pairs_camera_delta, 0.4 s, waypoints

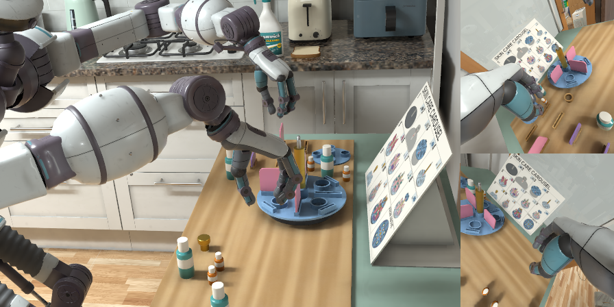R 68 80 1248, 7 90 42, 99 -13 10, 38, tips 21 29 153, 34 87 155, 9 87 155. L 128 -121 1732, 13 92 38, -74 -16 65, 15, tips 22 -40 152, 34 -76 154, 9 -76 154. Base. Camera 821, -8 -90 -42

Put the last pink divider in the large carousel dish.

R: position x=+0 y=+0 z=+0 thumb thumb_x=+0 thumb_y=+0 thumb_z=+0 index index_x=+0 index_y=+0 index_z=+0 | L: position x=+18 y=-6 z=+108 rotation rx=-2.1 ry=-24.5 rz=-11.6 grip=+1 thumb thumb_x=+0 thumb_y=+0 thumb_z=+0 index index_x=+0 index_y=+1 index_z=+0 middle middle_x=+0 middle_y=+1 middle_z=+0 | base forward=+0 left=+0 turn_left=+0.0
